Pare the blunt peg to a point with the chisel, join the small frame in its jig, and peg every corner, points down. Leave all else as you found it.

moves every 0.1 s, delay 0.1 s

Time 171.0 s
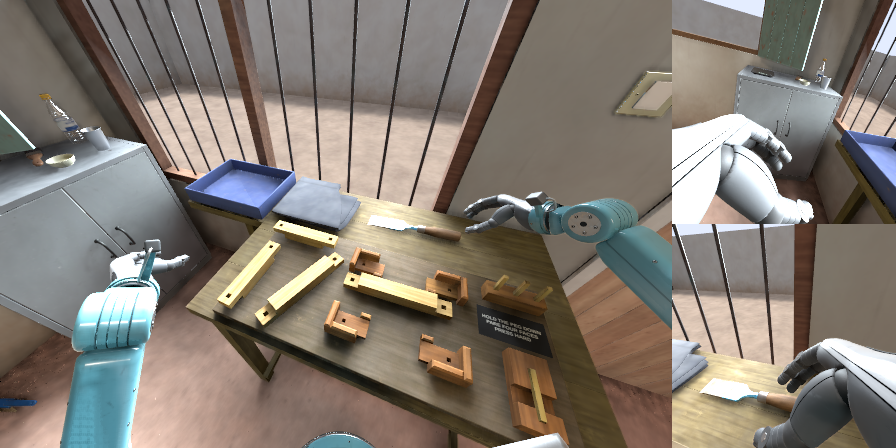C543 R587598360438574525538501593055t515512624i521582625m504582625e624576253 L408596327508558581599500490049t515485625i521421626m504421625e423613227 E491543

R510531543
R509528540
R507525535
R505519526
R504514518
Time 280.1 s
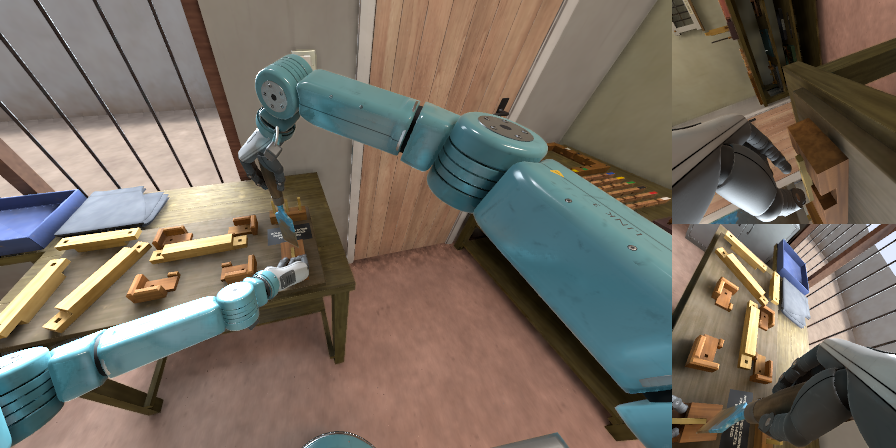C543 R463569358515598516408508538024t517525625i521564625m503565625e542531311 L469626349480544588402500478011t515472624i515434625m506456573e397585263 E491543

R502497509498519502500
R502497508498518502500
R501497508498518502500
R501498506498519501500
R500498503499519500500
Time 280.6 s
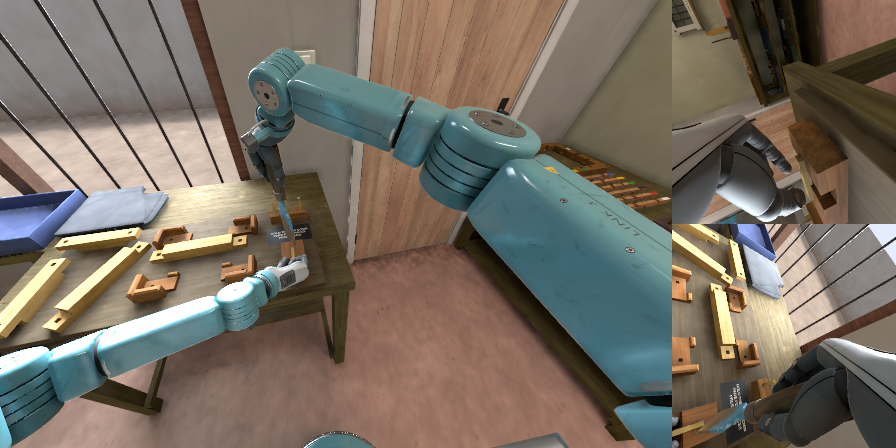C543 R464568363515599506426507567024t517525625i521564625m503565625e538530310 L469626349480544588402500478011t515472624i515434625m506456574e397585263 E491543

R500498502500519500500
R500498502500519500500
R500499502500519500500
R499499501500519500500e484494493
R500498501501518500500
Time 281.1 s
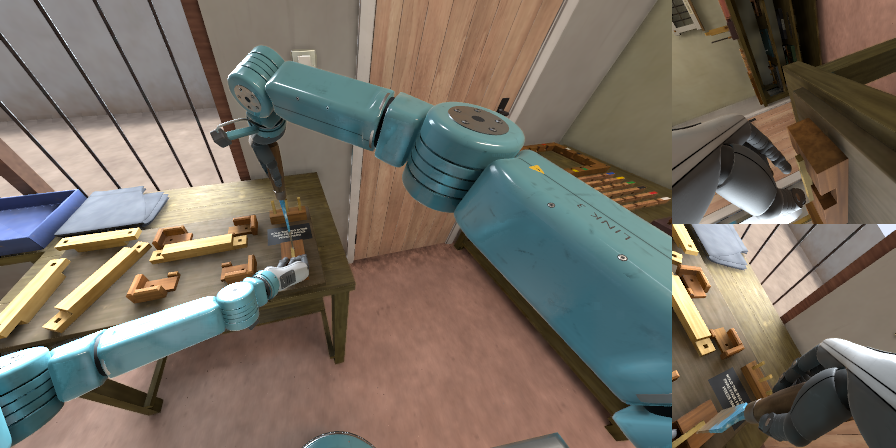C543 R464568364516599500453508588024t517525625i521564625m503565625e532528307 L469626349480544588402500478011t515472624i515434625m506456574e397585263 E491543

R500498501501517500500
R500499501500513500500
R500499500500509500500
hold
hold
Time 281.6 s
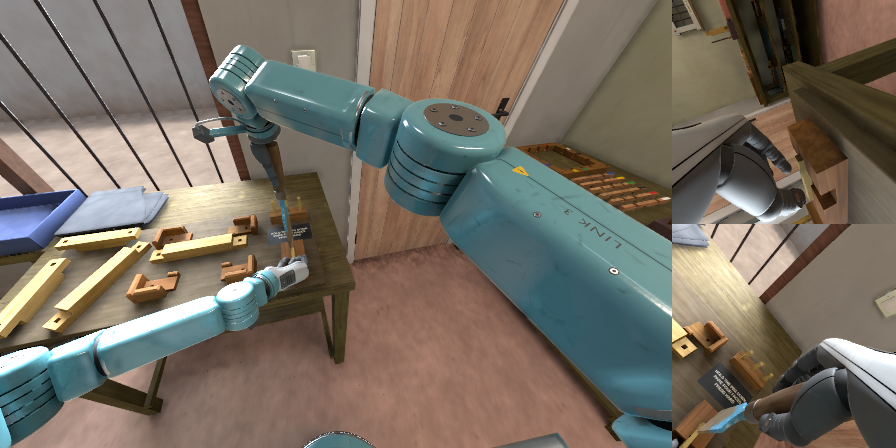C543 R464568364515599496476507597024t517525625i521564625m503565625e526527304 L469626349480544588402500478011t515472624i515434625m506456574e397585263 E491543

Rt499523493m501492496
hold
hold
hold
hold
R500498498
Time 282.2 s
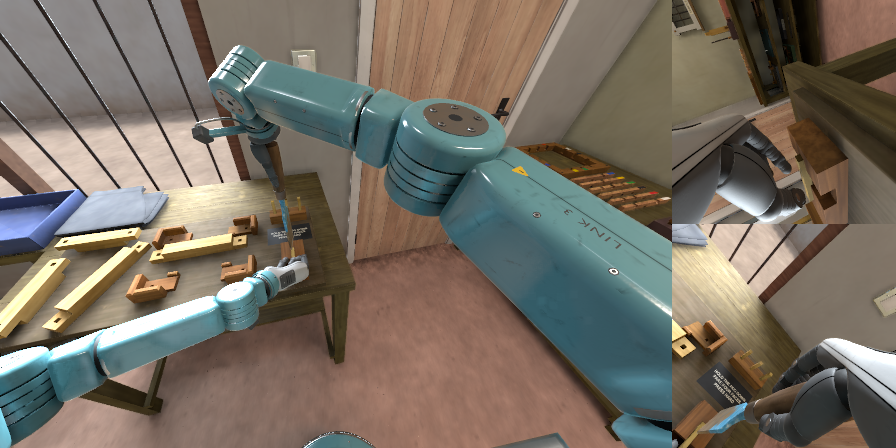C543 R464568364515599497475507597024t517525625i521564625m504565625e525527304 L469626349480544588402500478011t515472624i515434625m506456574e397585263 E491543

R500497498
hold
hold
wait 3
B500501499
L501500500500499500500 B500503498
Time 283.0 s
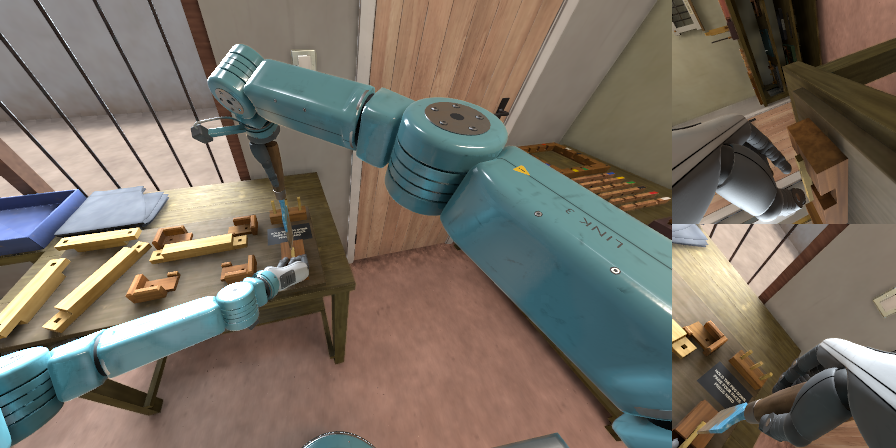C543 R464567364515599497475507597024t517525625i521564625m504565625e526526304 L469626349480544588402500478011t515472624i515434625m506456574e397585263 E491543

R501499500 B500504497
L501500500 B499504497
R502498500499499500500 L501500500500499500500 B499504496
L502500500 B499505496
R501498500500499500500 L502500500500499500500 B500507495
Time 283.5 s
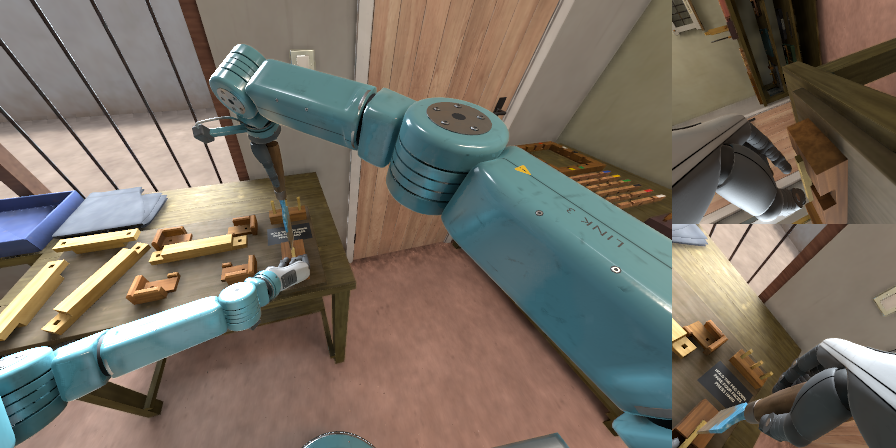C543 R465567364515599496475508596024t516525625i521564625m504565625e526527305 L469626349479544587403500477011t515472624i515434625m506456574e398585263 E491543

R500499500 L502500501 B500508495
R501499500500499499500 L502499501500499499500 B499508494
R502499500500498500500 L503499501500498500500 B499508493
R502498500500498500500 L503500500500498500500 B499509492
R502498500500498500500 L503501501500498500500 B499510492
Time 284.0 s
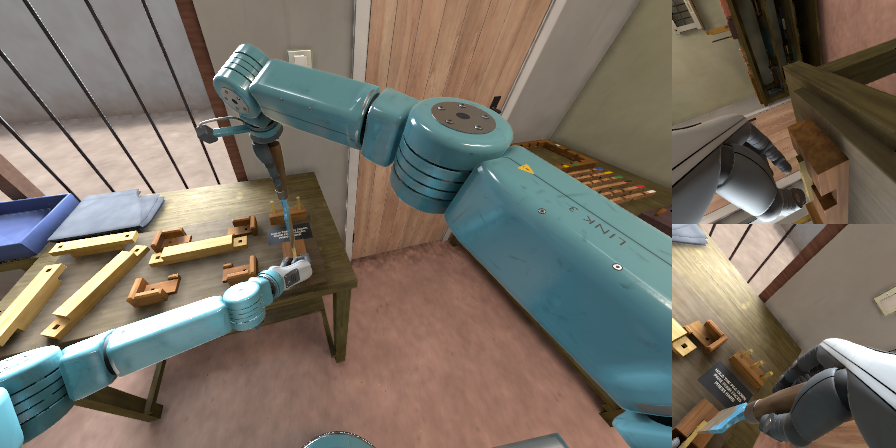C543 R465567364515599497472508596024t516525625i521564625m504565625e527527305 L471626350477544587403500474011t515472624i515434625m506456574e400586264 E491543

R501498500 L502500501 B499511492
R501498500500498500500 L503499500500498500500 B499511492
R502498501500498500500 L503500501500498500500 B498512491
R503499501500498500500 L504500501500498500500 B498512490
R502498500500498500500 L503500501500498500500 B499513490
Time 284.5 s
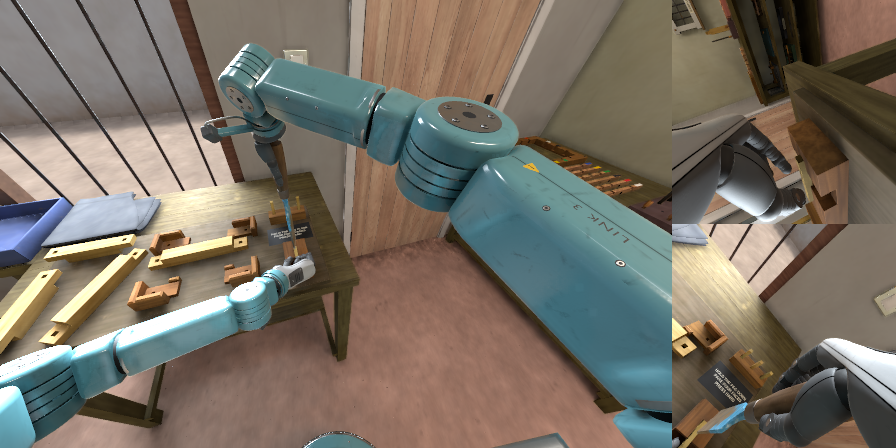C543 R466567364515599497469508595024t516525625i521564625m504565625e529527306 L472626350474544586404500471011t515472624i515434625m506456574e402587264 E491543

R502498500500498500500 L504500501500498500500 B499514490
R502499501500498500500 L504500502500498500500 B499514489
R502499501500497500500 L504500501500498500500 B498514488
R503498501500497500500 L504500501500497500500 B498515488
R503498501500498500500 L504499502500497500500 B498516488
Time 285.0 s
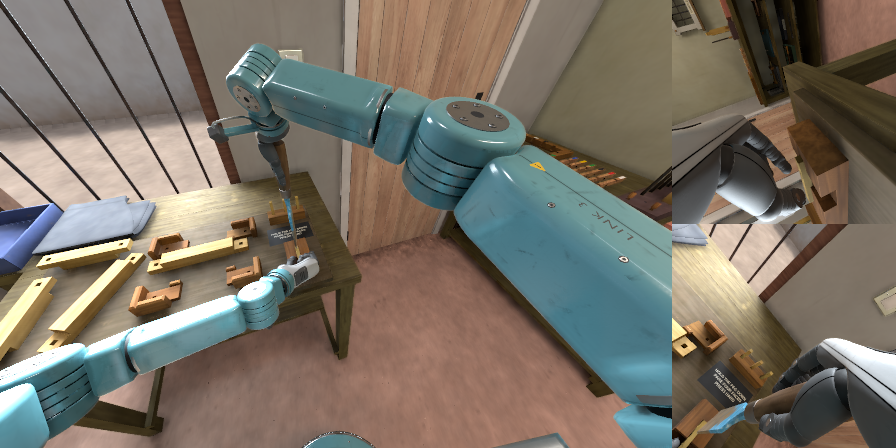C543 R467567365515599498465508593024t516525625i521564625m504565625e532527307 L474626351471544585405500468011t515472624i515434625m506456574e405589265 E491543

R502499500500498500500 L503499502500497500500 B499516488
R502499501500497500500 L504500502500498500500 B499516488
R503499501500497500500t501523493 L505500502500498500500 B498516488
R503498501500497500500 L505499502500497500500 B498516487
R502498500500497500500 L504499502500497500500 B498517487
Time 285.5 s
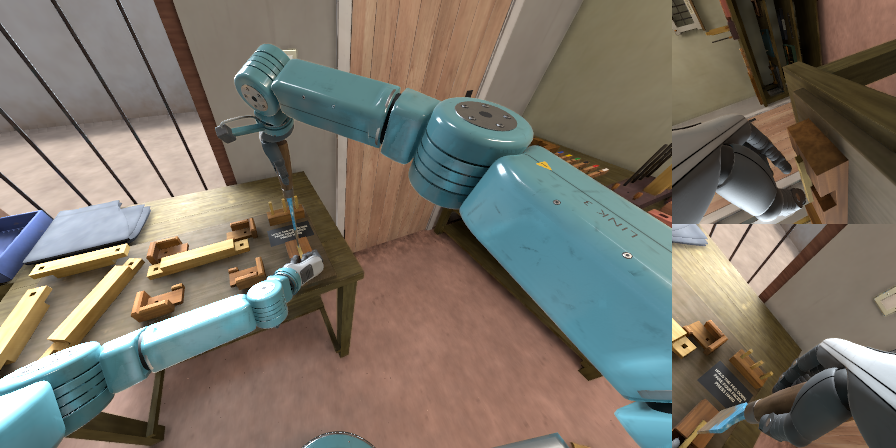C543 R469568366515599498461508592024t517525625i521564625m504565625e534527308 L476626352467545583407500463011t515472624i515434625m506456574e409590266 E491543

R503498502500498500500 L504500502500497500500 B498517487
R503499502500498499500 L504501502500497500500 B499517487
R503498501500497499500 L505500502500497500500 B499517486
R503498501500497500500 L505500502500498500500 B498517486
R503498501500497500500 L504500502500498500500 B498517487
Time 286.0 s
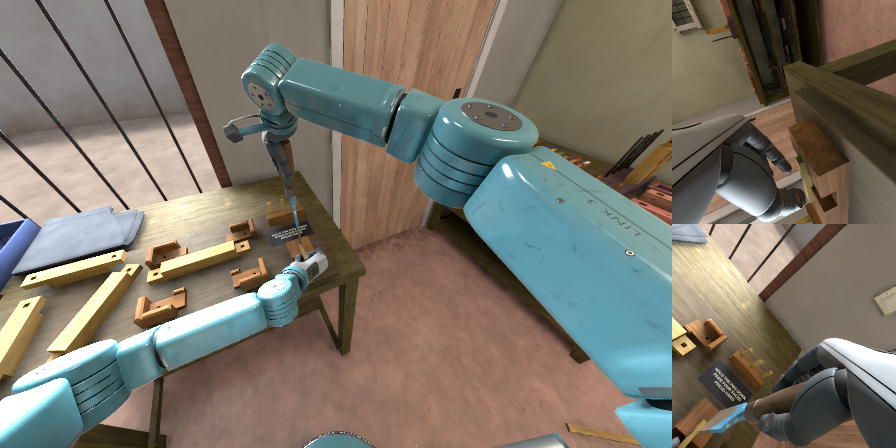C543 R470568366516599499456508590024t517525625i521564625m504565625e536527309 L478626353462545581409500458011t515472624i515434625m506456574e413591267 E491543

R502498500500497500500 L504500502500497500500e507499504 B498517487
R502498501500497500500 L504500503500497500500 B498517487
R503499502500497500500 L504500503500497500500 B498517487
R503498502 L504499502500497500500 B499517487
R502498501500498500500 L504499502500498500500 B499517487
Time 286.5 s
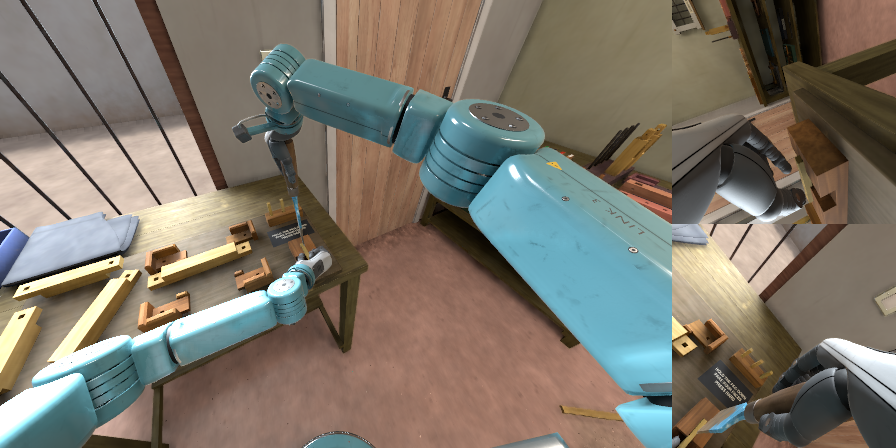C543 R472568367516599500452508587024t517525625i521564625m504565625e538528310 L480626355458545579411500453011t515472624i515434625m506456574e417592269 E491543

R502498501500497500500 L504500503500498500500 B498516488
R502499501500497500500 L504500502500497500500 B498516488
R503498501500497500500 L505499501500497500500 B498515488
R502498502 L504500502500498500500 B499515488
R502499502500498500500 L503500503500498500500 B499515488
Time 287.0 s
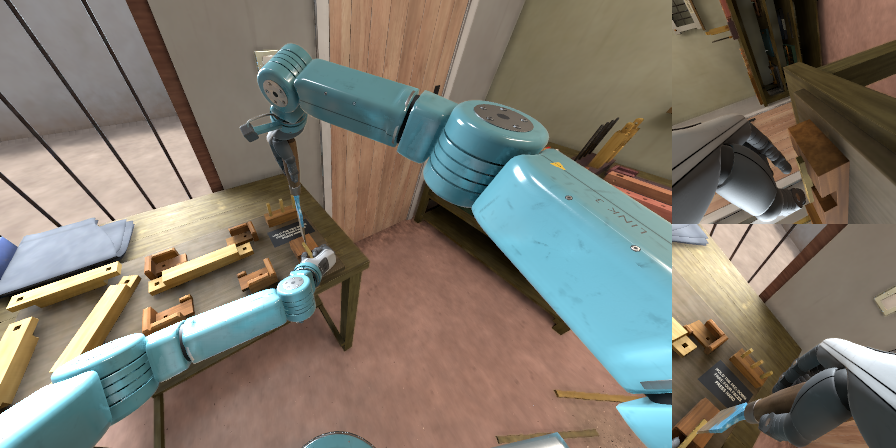C543 R473568368516599500448508585024t517525625i521564625m504565625e540528310 L482626356455545577414500450011t515472624i515434625m506456574e421593270 E491543

R502499501501497500500 L503500503500498500500 B499515489
R502498501 L503499502500498500500 B498514489
R502498501500498500500 L503499502500498500500 B498513490
R502498501500498500500 L503500502501497500500 B499513490
R502498501500498500500e503497500 L503500502 B499512490
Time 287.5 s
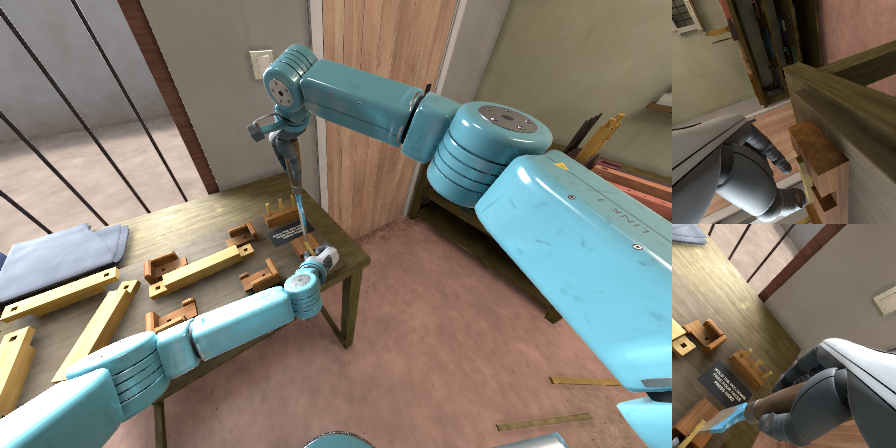C543 R474568369516599501444508583024t517525625i521564625m504565625e541529311 L483626357452545575416500446011t515472624i515434625m506456574e425593271 E491543

R501499501500498500500e502497500 L503500502500498500500 B499512491
R502498501500498500500e501498500 L503499502 B499511492
L503499501500498500500 B499510492
R502498501500499500500 L502500502 B499510492
R502498501500498500500 L502500502500499500500 B499509493
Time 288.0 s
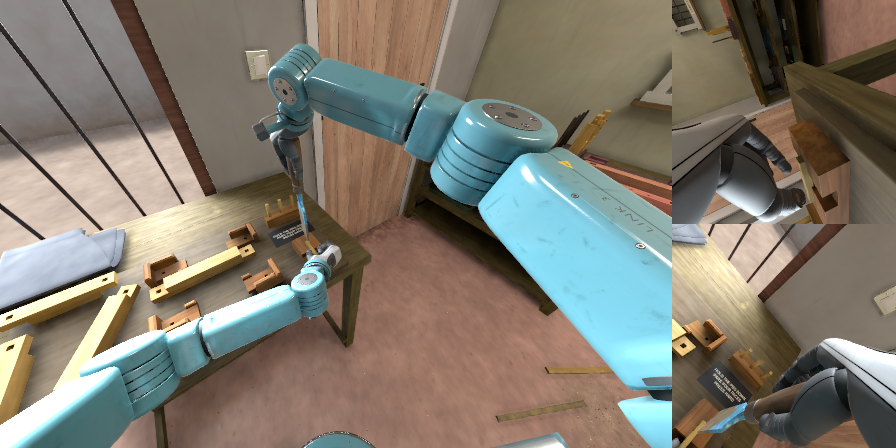C543 R474568370516599502442508581024t517525625i521564625m504565625e542528311 L485626358449544574418500443011t515472624i515434625m506456574e428593272 E491543

L501500501500499500500 B499508494
R501499500500499500500 L502500501500498500500 B499508494
R501499500500499500500 B499507494
R501498500 L502500501 B499506495
R501498500500499500500 L502500500500499500500 B499505496
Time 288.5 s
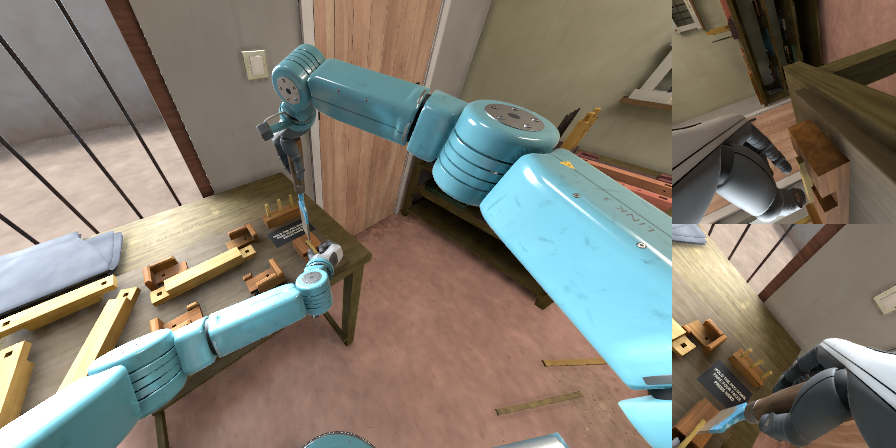C543 R475568370516599502440508580024t517525625i521564625m504565625e543528311 L485626359447544573419500441011t515472624i515434625m506456574e430593272 E491543

L501500500 B500504497
L500500500 B500504497
R500499500500499500500 L500500501
R500498500 B500502499
hold
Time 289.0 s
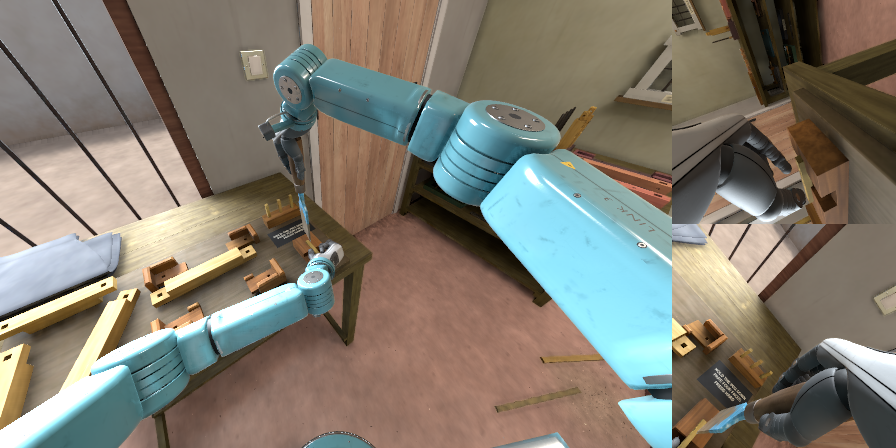C543 R475568370516599502439508579024t517525625i521564625m504565625e543529311 L486626359447544572420500441011t515472624i515434625m506456574e431593273 E491543

L501500500
hold
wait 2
R500498500500503500500 L499502500
R501498500500506501500 L499505501501500501500
R503499500500511501500 L498507501502499501500
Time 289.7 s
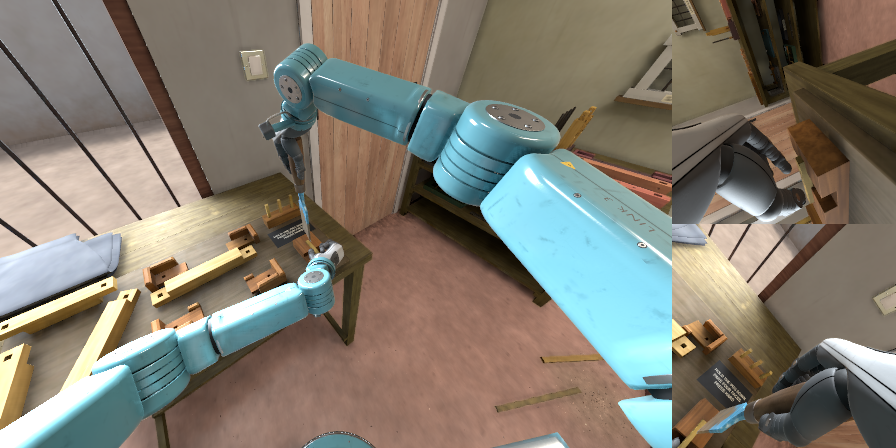C543 R476567371515599502440508580024t517525625i521564625m504565625e543529311 L486626359447544572420500441011t515472624i515434625m506456574e431593273 E491543

R504499500499515502500 L499506501502499501500
R504499500499518502500 L498506501
R503498500499520502500 L498505501501500501500
R504498500499520502500 L499504501501500501500
R505498500499520502500
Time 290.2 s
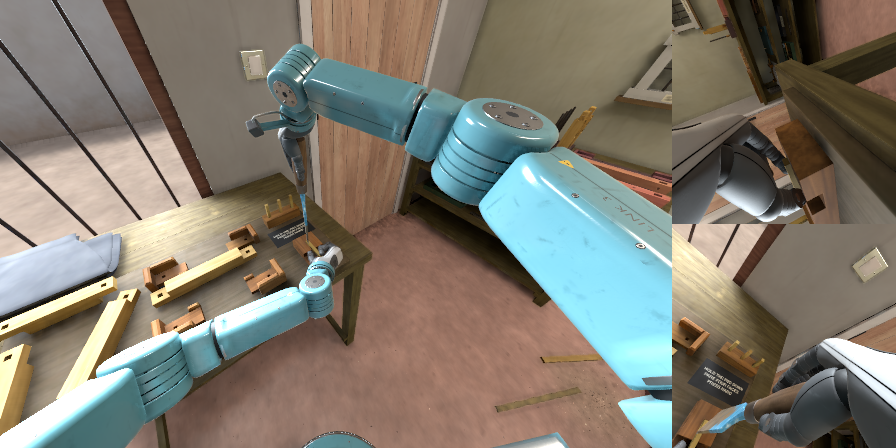C543 R477568371512599497463507593024t517525625i521564625m504565625e541528310 L485630360445542573420500440011t515472624i515434625m506456574e432594272 E491543

R505499499500519502500
R505500497500519503500
R507500495501519503500
R509500493501519504500e508496501
R510500491502519505500e512497502
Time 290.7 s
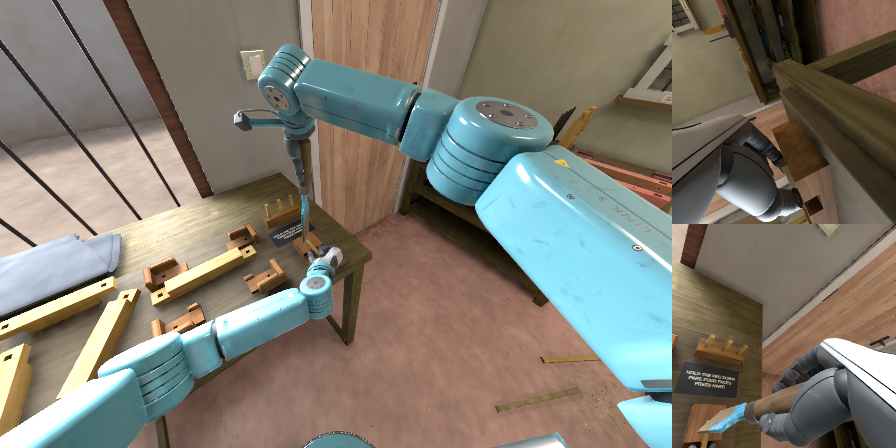C543 R480568369505600493497507600024t517525625i521564625m504565625e540528310 L485630360445541573420500440011t515472624i515434625m506456574e433594272 E491543

R510500489502519505500e512498502
R510500489502519505500e510499502
R510500489502519505500e508500502
R510500488502519505500e509499501
R510501487503519505500
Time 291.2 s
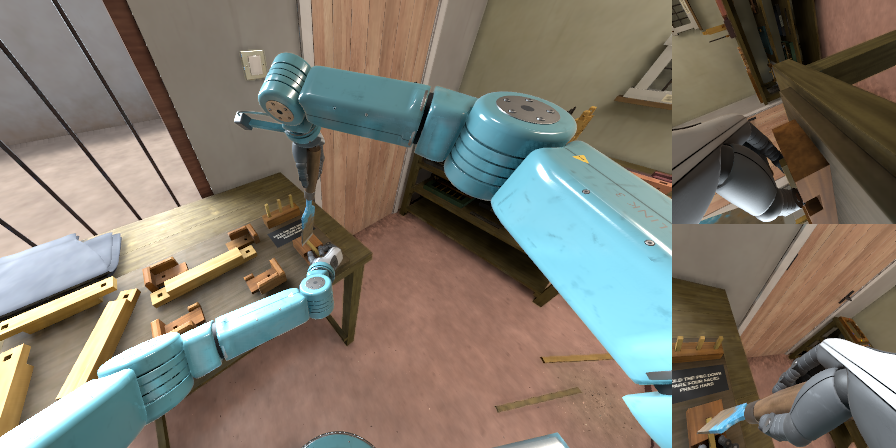C543 R484569364494600497531504595024t517525625i521564625m504565625e546527311 L485630360445541573420500440011t515472624i515434625m506456574e433594272 E491543

R511503483505518507500
R513505479506516508500
R515507475508513509500
R515507474509512509500
R511506479507509507500e517504501
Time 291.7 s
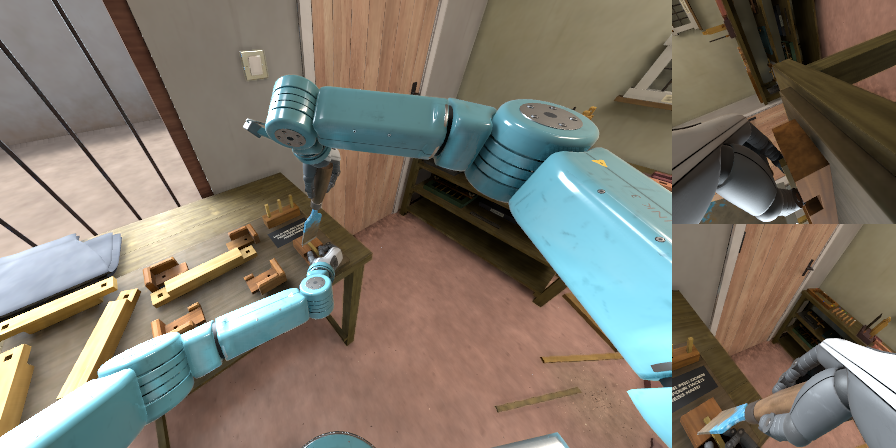C543 R490572355483598510557501582024t517525625i521564625m504565625e555529312 L485630360445541573420500440011t515472624i515434625m506456574e433594272 E491543

R507504486505506505500e509498500
R503501493e506494499
hold
hold
L500500499
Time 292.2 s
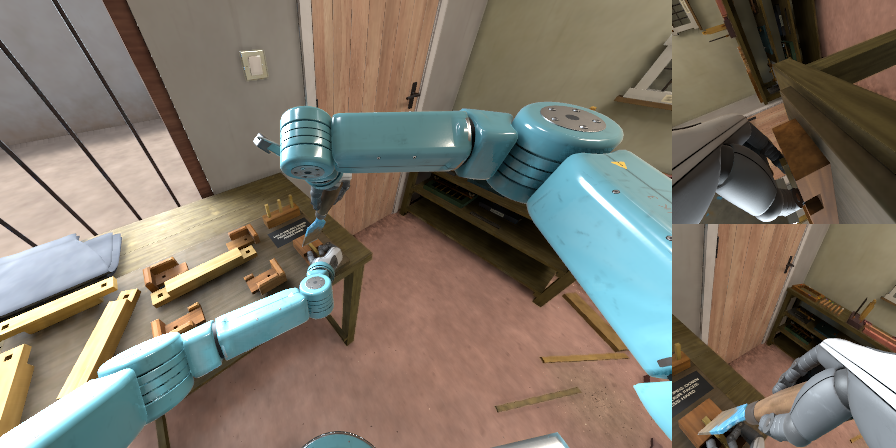C543 R493574349477595520565500576024t517525625i521563625m504565625e560529313 L485630360445541573420500440011t515472624i515434625m506456574e433594272 E491543

hold
R500498500501500501500
hold
hold
R504502495502501502500 L500500500t500496500i500504500
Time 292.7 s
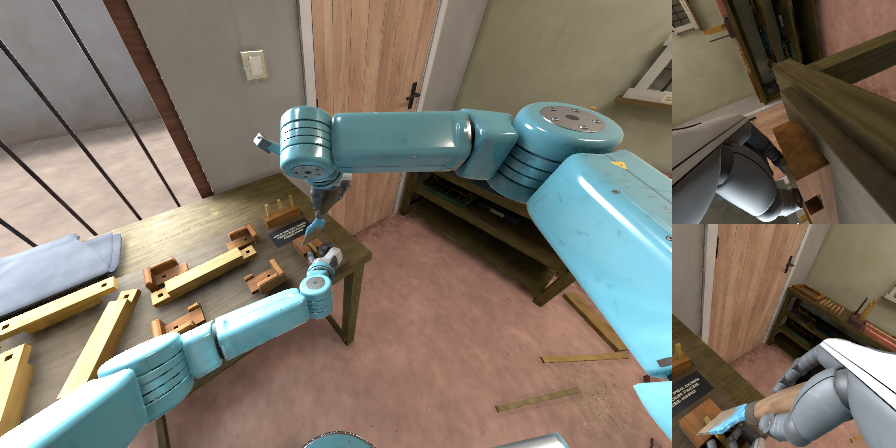C543 R493574349477595520565500576024t517525625i521563625m504565625e561529313 L485630360445541573420500440011t515472624i515434625m506456574e432594272 E491543

R508506490504502503500
R510508487505502503500 Lt500496500i500504500
R509507488505501504500 Lt500496500i500505500
R508507489505500504500
R508507489505500504500 Lt500496500i500505500
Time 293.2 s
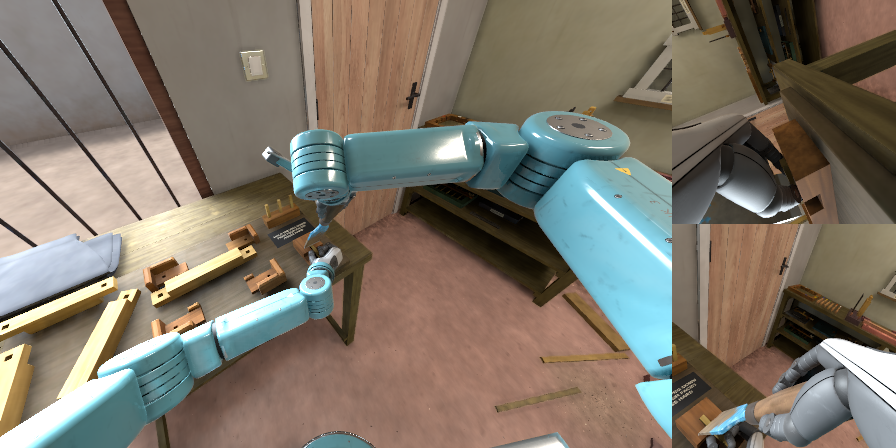C543 R497577345473593526566498575024t516525625i521563625m504565625e565532313 L485630360445541573420500440004t515467624i515439625m506456574e432594272 E491543

R508507490505500503500 L500501500t500499500i500502500
R506507492504500503500 L500503500t501493498i502509497m500500499
R503506496 L500505500t502485494i503516493m500500497
R500506500 L500506499t502485494
R498506503 Lt503483493i503516493m500500497
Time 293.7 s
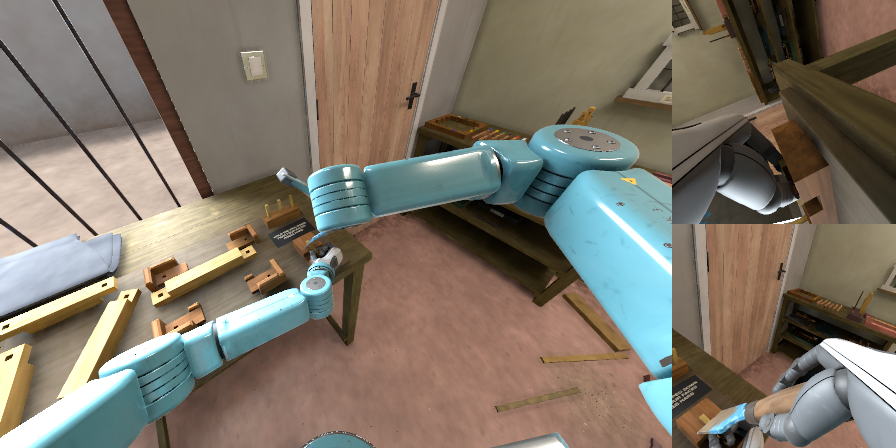C543 R500581341468589532566497575024t517525625i521563625m504565625e570535313 L485631361445540573420500440000t515464624i516444625m506456573e433595272 E491543

R497508504 L500505499t503482493i503518492m500500497
R496510505 Lt503482493m500500497
R496511506t501524493m500494498 Lt503481493i503519492m500500497
Lm500500497
hold
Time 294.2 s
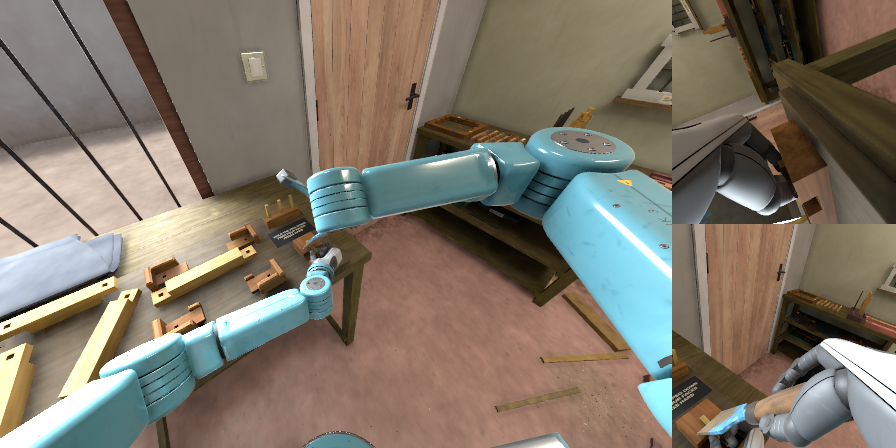C543 R499581342468589533566496575024t516525625i521563625m504564624e569536314 L484631361445540573420501440000t514463623i516443625m506456568e433595273 E491543

R497512505 Lt504483493m500500497
Li503518493m500500497
Lt503484494i503517493
R496512506 Lt503485494i503516493m500499498
R495512506500500500500 Lt503486495
R495513507 Li503515494
R495513508 Li503516494
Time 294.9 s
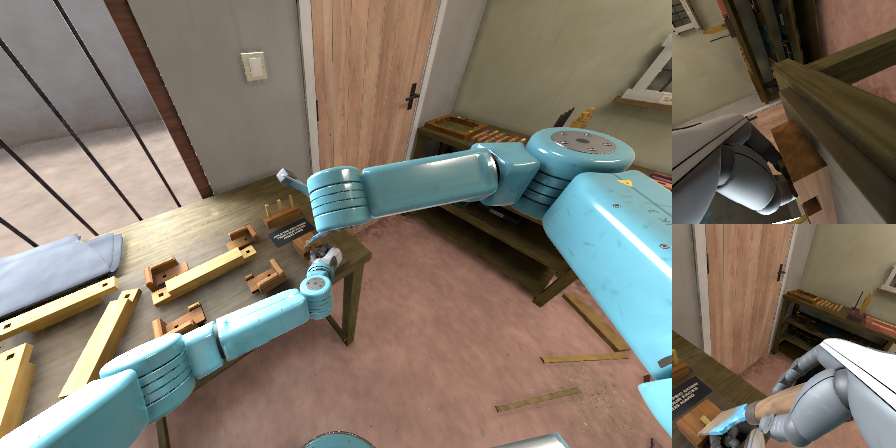C543 R499581343468588533566496575023t516525625i521563625m503564625e569536314 L484631361445540573420501440000t514463623i516443625m506455563e433595273 E491543

R494513508500500500500 Lt504485494
R494514509 Lt504484494i503518493
R494515509
hold
hold
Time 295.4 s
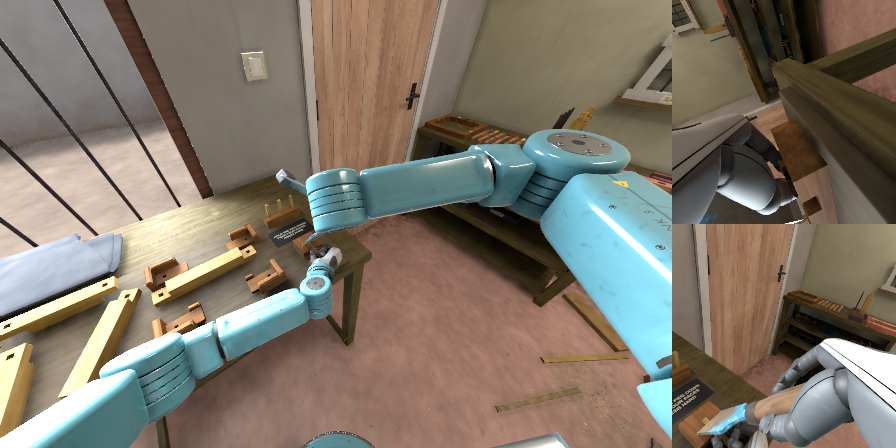C543 R498581344467588534566496575023t516525625i521562625m503564625e569537313 L484631361445540573420501440000t515463623i516443625m506455563e433595272 E491543

Lt503485495i502516494
hold
Lt504486495i503515494
R495511506 Lt504487495
R494511507 Lt503488496i502514495
R494512508 Li502513495
R494512509
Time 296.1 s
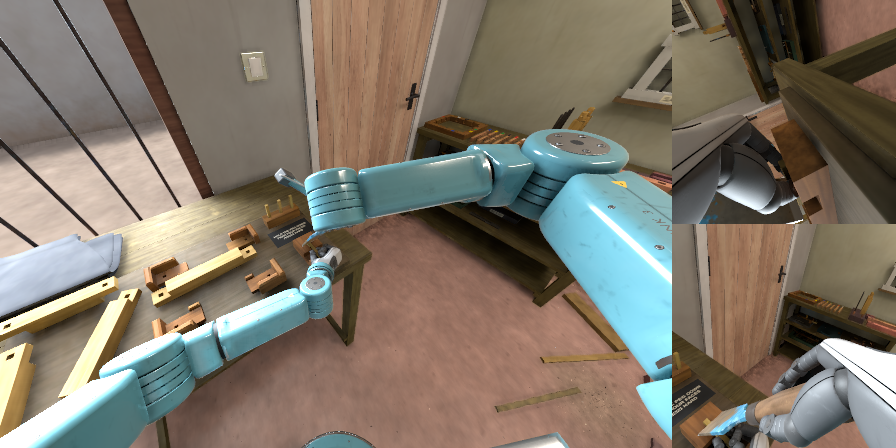C543 R498581344467588534566496575023t515525625i521562625m503564625e568537314 L484631361445540573420501440000t515463624i516443625m506455563e433595273 E491543

R493513509e493502501 Lt503489496
R493513509
hold
hold
hold
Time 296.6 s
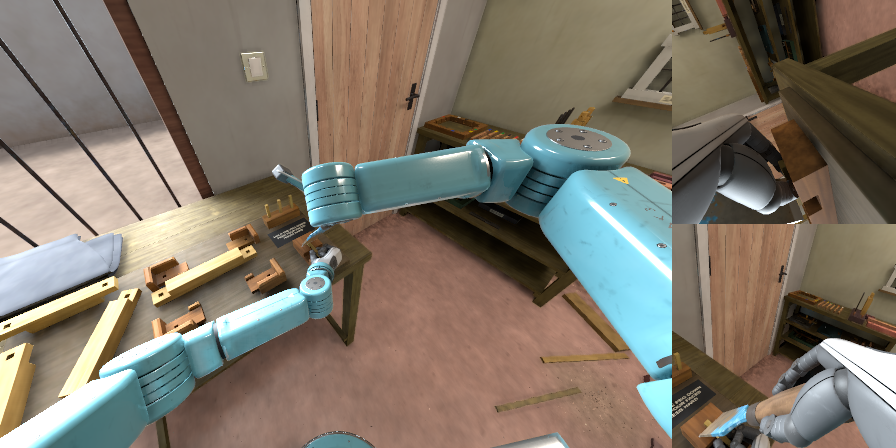C543 R497580345467588534566496575023t515524625i520562625m503564624e567535314 L484631362445540573420501440000t515463624i516443625m506455563e433595273 E491543

R496516506501501501500
R497517504502501502500
R498518503502500502500
R497518504502500501500
R496517505501500501500
hold
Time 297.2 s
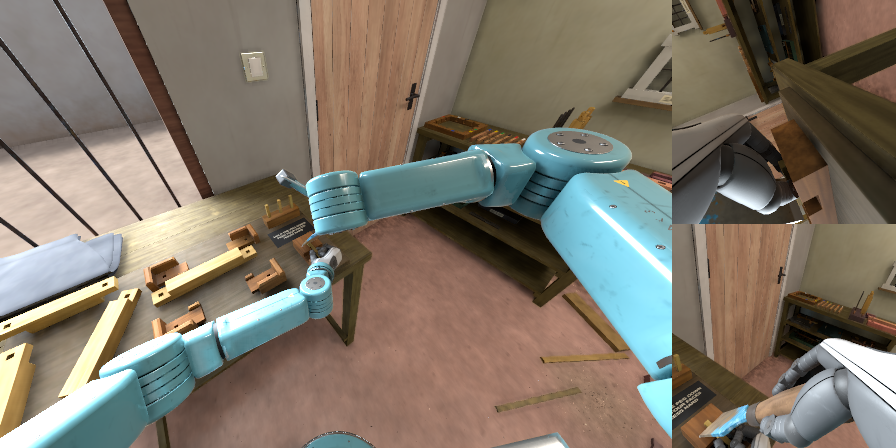C543 R498581344466587536567495574023t515524625i520562625m503564624e569536314 L484631362445540573420501440000t515463624i516443625m506455563e432595273 E491543

hold
Lt504488496
hold
R495515507
R495516506501500501500
R496517505
R497517505502500501500
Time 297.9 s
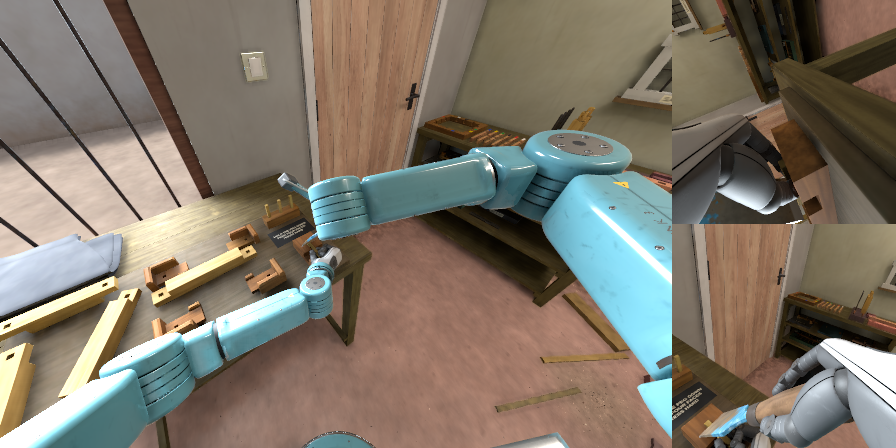C543 R498582344465586537567495574023t515524625i520562625m503564625e569537314 L484631362445540573420501440000t515463624i516443625m506455563e433595273 E491543

R496517505
hold
hold
hold
R496516506501500501500
R498518504502500502500
